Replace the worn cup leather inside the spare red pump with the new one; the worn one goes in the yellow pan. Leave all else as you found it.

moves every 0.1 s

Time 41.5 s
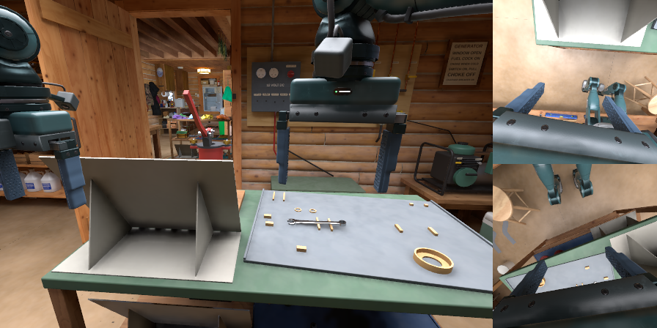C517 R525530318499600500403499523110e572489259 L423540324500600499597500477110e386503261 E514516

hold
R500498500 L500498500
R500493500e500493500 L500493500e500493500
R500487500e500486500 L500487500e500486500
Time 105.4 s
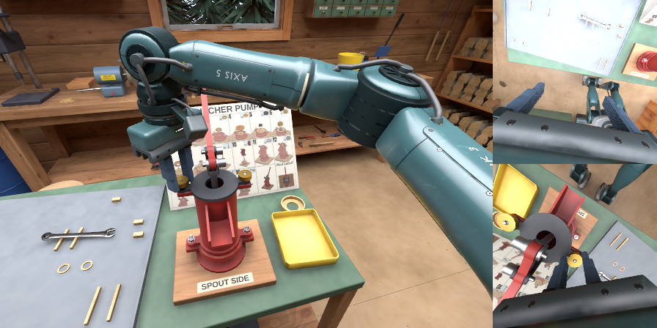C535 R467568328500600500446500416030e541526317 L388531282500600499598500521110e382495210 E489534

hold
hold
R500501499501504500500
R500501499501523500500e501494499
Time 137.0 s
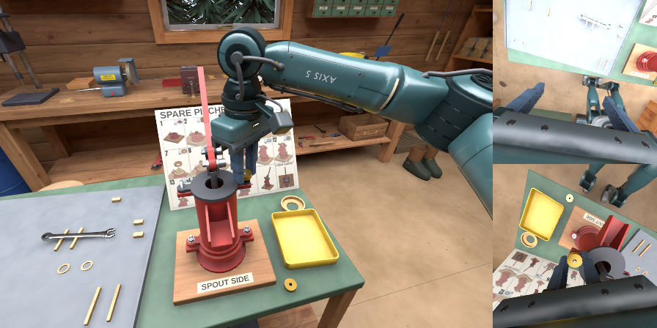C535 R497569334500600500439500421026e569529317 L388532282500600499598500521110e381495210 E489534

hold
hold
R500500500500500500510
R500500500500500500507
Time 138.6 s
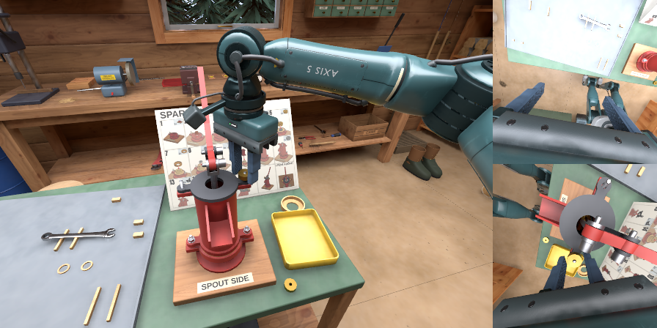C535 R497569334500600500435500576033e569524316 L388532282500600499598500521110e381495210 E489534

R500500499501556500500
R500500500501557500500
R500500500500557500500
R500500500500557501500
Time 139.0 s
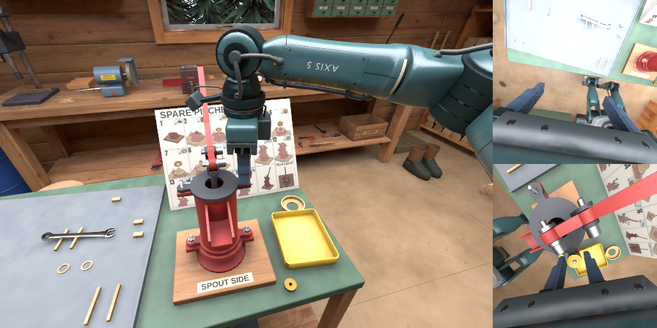C535 R497569335500600500503500600033e569521315 L388531282500600499598500521110e381495210 E489534

R500500500501556501500
R500500500501556500500e500488496
R500500500501557500500
R500500500500557500500
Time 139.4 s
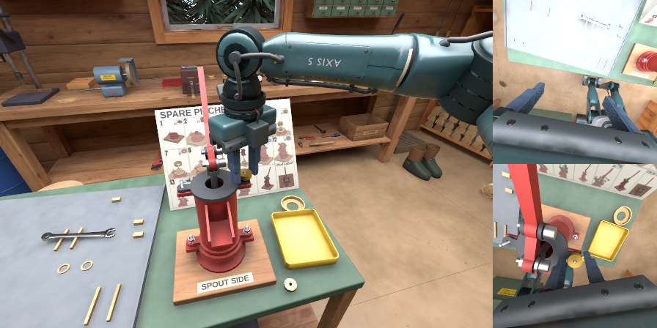C535 R497569334500600500582500557033e569517314 L388532282500600499598500521110e382495210 E489534

R500500500500556500500
R500500500501556500500
R500499500501556500500
R500500499501557500500
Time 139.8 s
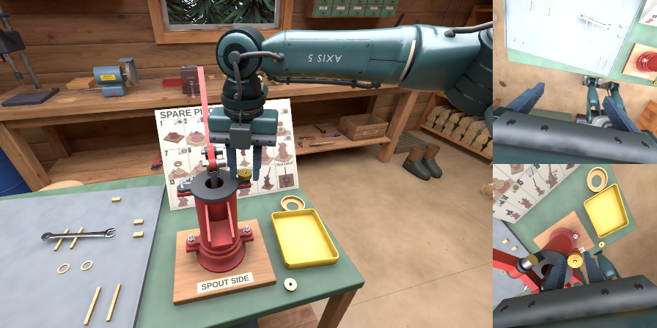C535 R497569335500600500599500488033e569514313 L388532282500600499598500521110e382495210 E489534

R500500500500557500500
R499500500500556500500e498488495
R500500500501556500500
R500500499501556500500
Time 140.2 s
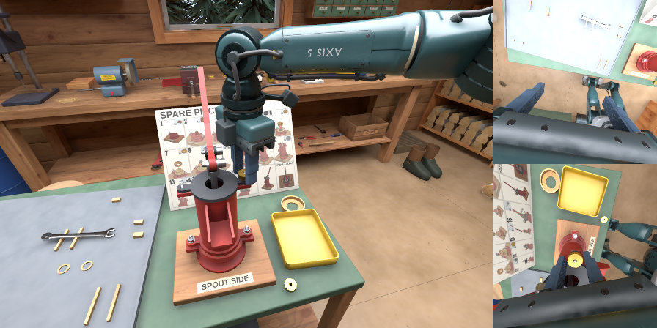C535 R497569334500600500549500413033e568509311 L388532282500600499598500521110e382495210 E489534

R500500500500544500500
R500500501500522500500
R500500500
hold
hold
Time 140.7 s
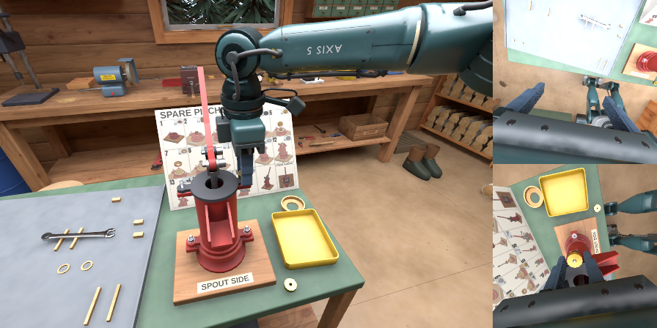C535 R497569334500600500521500402033e567507310 L388532282500600499598500521110e381495210 E489534

hold
R500500500500500500488
hold
hold
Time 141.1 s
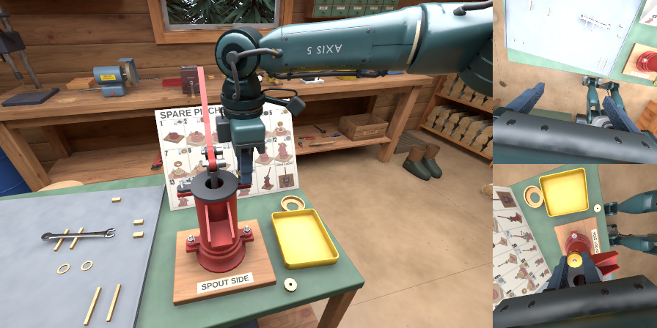C535 R497569334500600500521500402026e567507310 L388532282500600499598500521110e381495210 E489534

hold
R500500500500488500500
R500500500500466500500
R500500500499449500500
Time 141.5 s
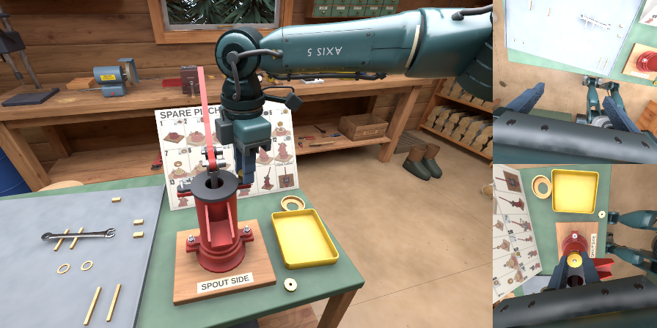C535 R497569334500600500551500414025e568509310 L388532282500600499598500521110e381495210 E489534

R500500500499444500500
R500500500499444500500e502508503
R500500500499444500500
R500500501499444500500
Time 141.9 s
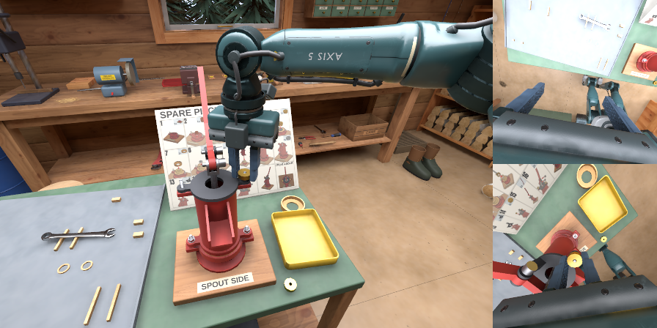C535 R497569334500600500595500470025e569512312 L388531282500600499598500521110e381495210 E489534

R500500501499443500500
R500500501500443500500
R500500501500444500500
R499500501500444500500e500506502
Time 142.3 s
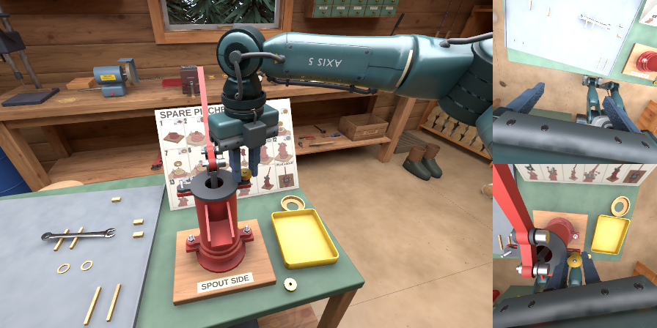C535 R497568334500600500581500559025e569517314 L388531282500600499598500521110e381495210 E489534

R499500501500444500500
R499500501499443500500
R499500501499443500500
R499500500500443500500
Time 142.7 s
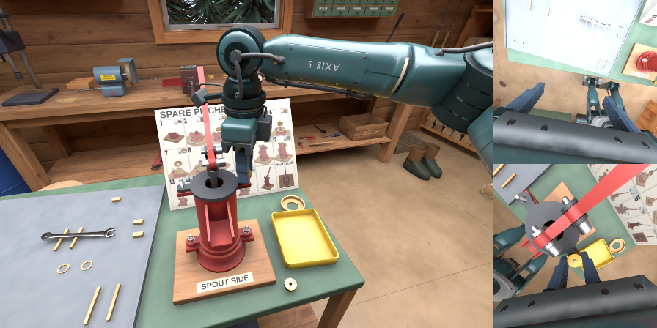C535 R497568334500600500510500599025e569520315 L388531282500600499598500521110e381495210 E489534

R499500500500444500500
R499500500499444500500e498504502
R499500500499443500500
R499500500499443500500
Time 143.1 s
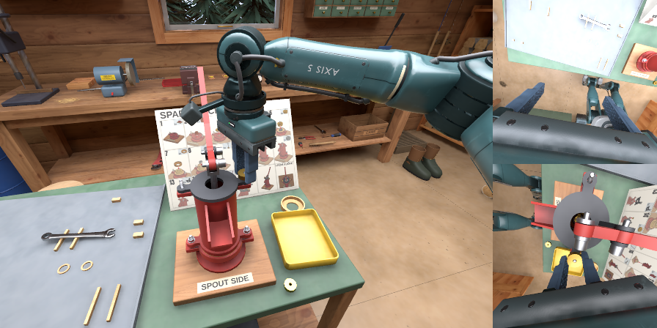C535 R497569335500600500433500574025e569523316 L388532282500600499598500521110e381495210 E489534

R499499500499443499500
R499499500499443499500
R499499500499444500500
R500499500499444500500e499503501
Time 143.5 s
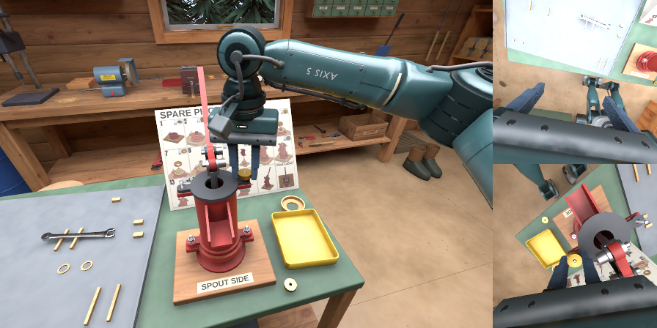C535 R497569335500600500400500501025e569526317 L388532282500600499598500521110e381495210 E489534

R500499500499443499500
R500499500499443499500
R500499500499444500500
R500499500500456500500
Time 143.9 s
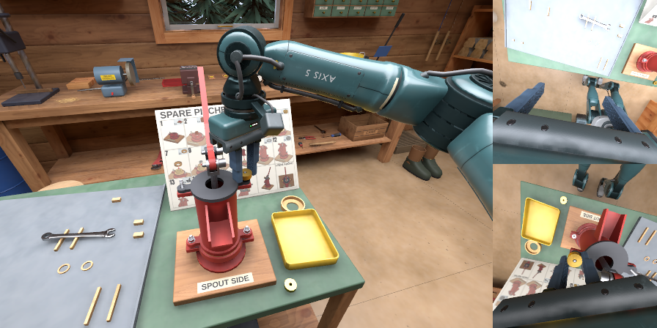C535 R497569334500600500425500434025e568529317 L388532282500600499598500521110e382495210 E489534

R500500500500478500500
hold
hold
R500500500500500500510
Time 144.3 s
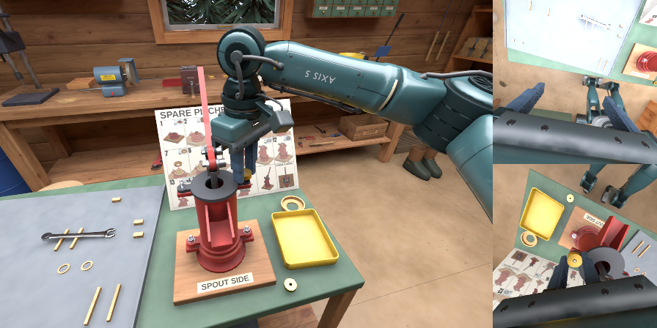C535 R497569334500600500439500421025e568529317 L388532282500600499598500521110e381495210 E489534

R501500500500500500507
hold
hold
R500500500500504500500
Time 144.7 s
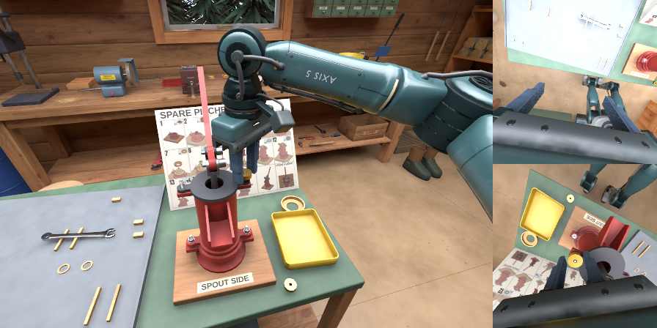C535 R497568334500600500439500421032e568529317 L388532282500600499598500521110e381495210 E489534

R499500500500523500500
R500500500501544500500e499493499
R500500500501554500500
R500500499500556500500
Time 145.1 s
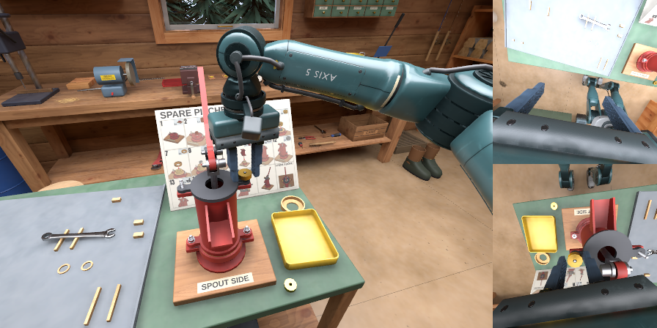C535 R497569334500600500404500472032e569527317 L388532282500600499598500521110e381495210 E489534

R500500500500556501500
R500500500501556500500
R500500500501557500500e500492498
R499500500501557500500
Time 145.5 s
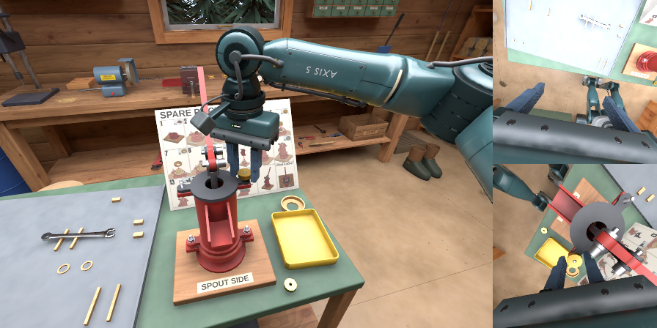C535 R497569334501600500410500543032e569525316 L388532282500600499598500521110e381495210 E489534

R500499500501556501500
R500500500501556501500
R501500500500557501500e501490497
R500500500500557500500
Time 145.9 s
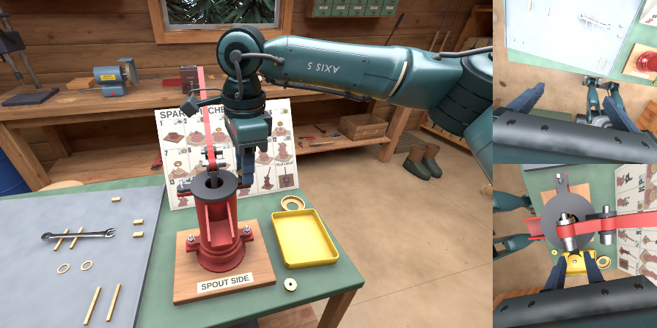C535 R497568335500600500482500598032e569522315 L388531282500600499598500521110e381495210 E489534

R500499500501556500500
R499500499501556500500
R500500500501556500500
R500500500501556501500
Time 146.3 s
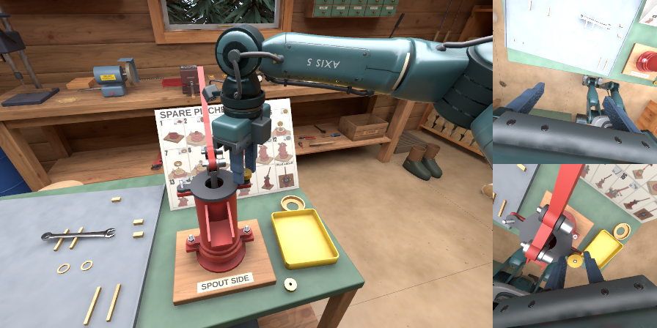C535 R497568335501600500560499580032e569518314 L388531282500600499598500521110e382495210 E489534

R500500500501556501500
R500500500500557500500
R500500500500557500500e499489496
R500500500501556500500
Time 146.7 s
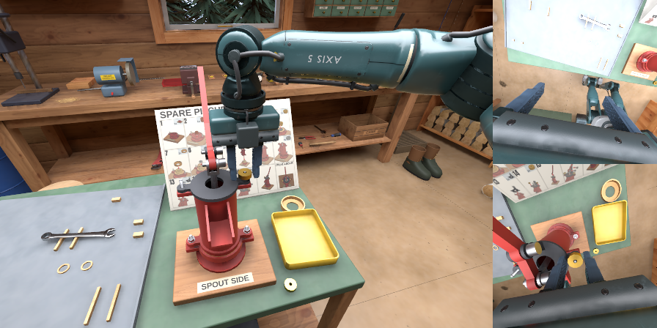C535 R497568334500600500598500519032e569515313 L388531282500600499598500521110e382495210 E489534

R500500500501556500500
R500500500500556501500
R500500500500556500500
R500500500501553500500
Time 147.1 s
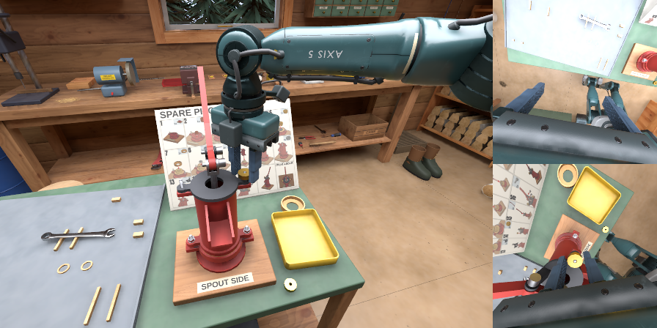C535 R497568334500600500574500433032e568511312 L388531282500600499598500521110e381495210 E489534

R500500500501534500500
R500500500500512500500
hold
hold
hold
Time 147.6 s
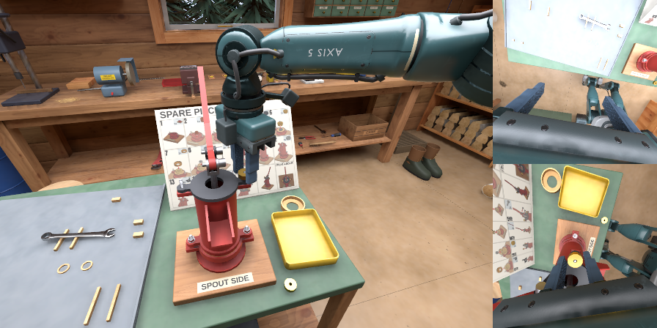C535 R497568335500600500560500420032e568510311 L388531282500600499598500521110e382495210 E489534

R500500499500500500489
hold
hold
hold
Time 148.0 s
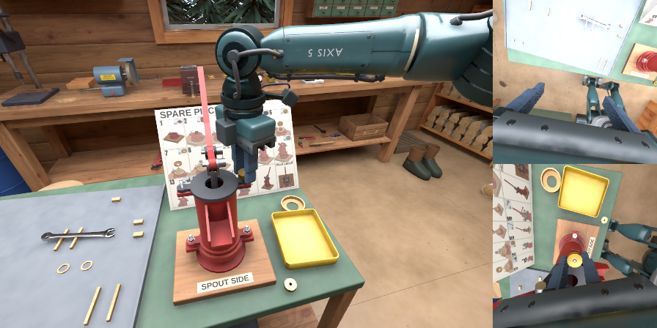C535 R497568334500600500559500420026e568510311 L388531282500600499598500521110e382495210 E489534

R500500500500488500500
R500500500500466500500e501503501
R500499500499450500500
R500499500499446500500
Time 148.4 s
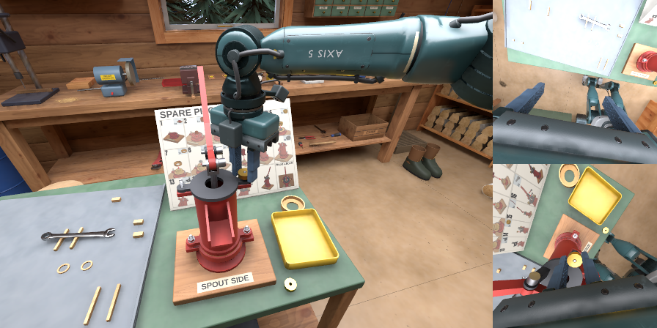C535 R497568334500600500587500451026e569511312 L388531282500600499598500521110e382495210 E489534

R500499501499445500500
R500499501500445500500
R500499501500445500500
R500499501500444500500e499506503
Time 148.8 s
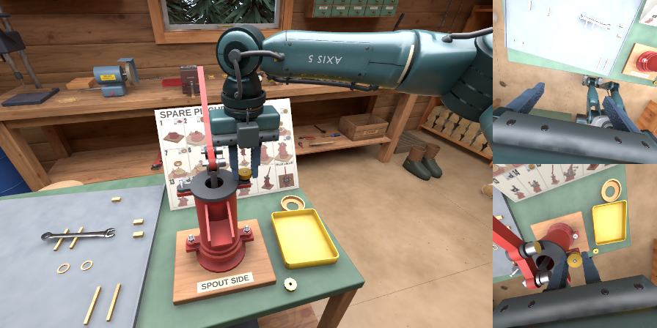C535 R497568334500600500595500530026e569516314 L388531282500600499598500521110e382495210 E489534

R500499501500444500500
R499499501500445500500
R499499501499445500500
R499499500499445500500
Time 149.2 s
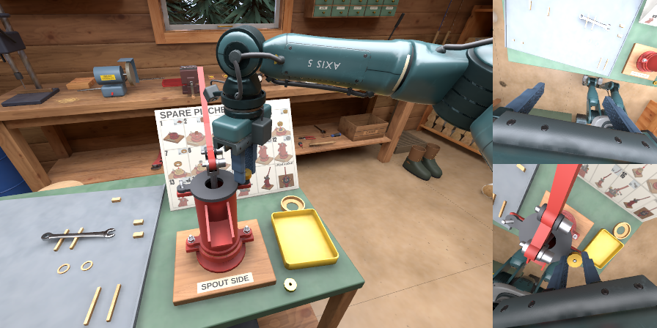C535 R497568334500600500544500590026e569520315 L388532282500600499598500521110e381495210 E489534

R499499500500445500500e501504501
R499499500499444500500
R499499500499444500500
R499499500499445500500
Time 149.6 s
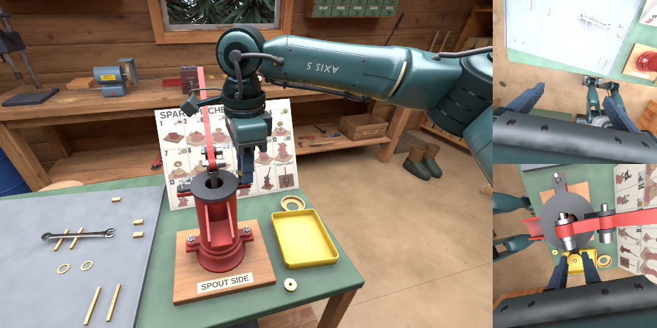C535 R497568334501600500464500593026e569522316 L388532282500600499598500521110e381495210 E489534

R499499500499445500500
R499499500499445500500
R499499500499445500500
R499499500499445500500e499503501
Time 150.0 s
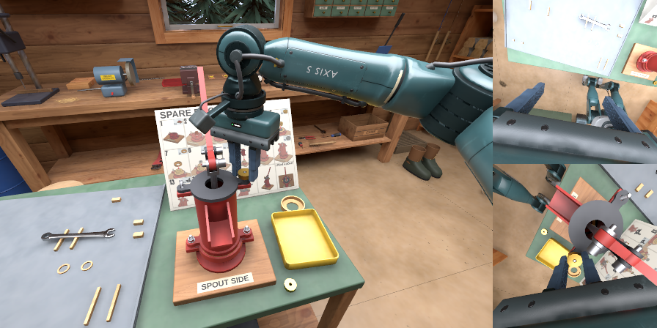C535 R497568335500600500408500538026e569526316 L388532282500600499598500521110e381495210 E489534

R500499500499445500500
R500500499499444499500
R500501500500444499500
R500500500500445500500
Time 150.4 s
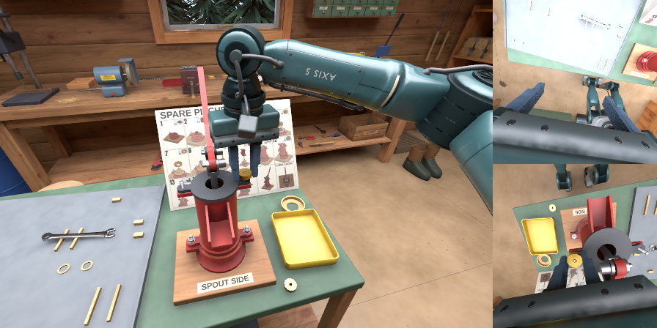C535 R497568334500600500405500468026e568528317 L388532282500600499598500521110e381495210 E489534

R500499500499457500500
R501498500499478499500
R500498500
hold
